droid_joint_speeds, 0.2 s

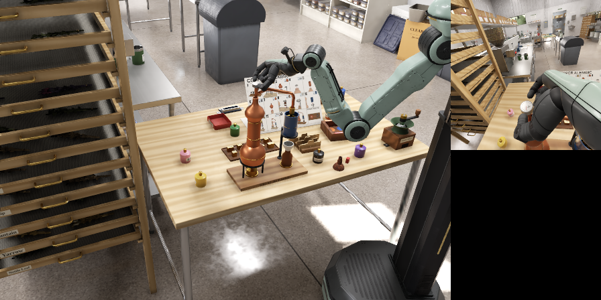R joints 2 29 123 -26 -100 73, 706 -92 454, 68 16 -71, 24 -97 1, 27, tips 22 24 129, 22 88 130, 8 53 88, -14 49 79. Torso joints 743. Base. Camera 805 1406 1133, 1 -83 -55, -100 -2 1

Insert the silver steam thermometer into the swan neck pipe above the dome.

[0.01, 0.18, 0.10, -0.02, -0.25, -0.13, 0.77, 0.000, 0.000, 0.000, 0.000, 0.000, 0.000, 0.000, -0.004, 0.007, 0.000, 0.000, 0.000, 0.000, 0.000, 0.000, 0.00]
